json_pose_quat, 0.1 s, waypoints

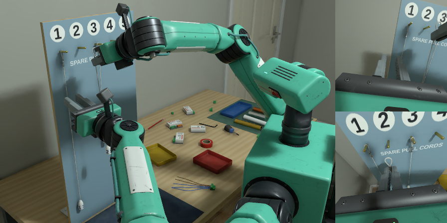R 568 178 1354, 88 -19 -44, -21 -98 0, 6. L 560 297 1281, 94 -28 18, -28 -96 0, 22. Base. Camera -20 916 1608, 41 -82 -40, -89 -45 0
{"right": {"position": [0.568, 0.178, 1.354], "rotation": [0.057, 0.843, -0.090, 0.528], "gripper": 0.006}, "left": {"position": [0.560, 0.297, 1.281], "rotation": [0.110, 0.632, -0.093, 0.761], "gripper": 0.022}, "base": [0.000, 0.000, 0.000]}

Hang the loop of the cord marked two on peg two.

{"right": {"position": [0.567, 0.177, 1.354], "rotation": [0.056, 0.842, -0.090, 0.528], "gripper": 0.007}, "left": {"position": [0.560, 0.297, 1.280], "rotation": [0.108, 0.631, -0.093, 0.763]}}
